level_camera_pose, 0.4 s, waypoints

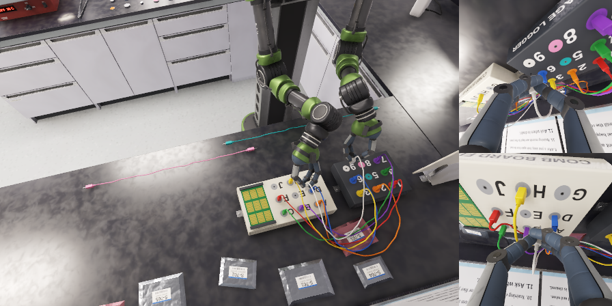R 210 805 351, 6 85 -53, 93 14 33, 0, tips 0 -6 145, 12 -1 143, -12 14 146. L 403 806 445, -14 84 -52, 87 -15 -48, 0, tips 0 5 144, 12 3 143, -12 -14 146. Base. Camera 920, -5 86 51, 100 6 0
R552701338506585447593514533000t500500500i500500500m500500500 L601701361486584448587485452000t500500500i500500500m500500500 B500500500

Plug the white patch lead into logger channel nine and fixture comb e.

R552703338506585447593514533000t500514492i500497498m500486495 L601703361485584448587485452000t500492497i500504498m500518492
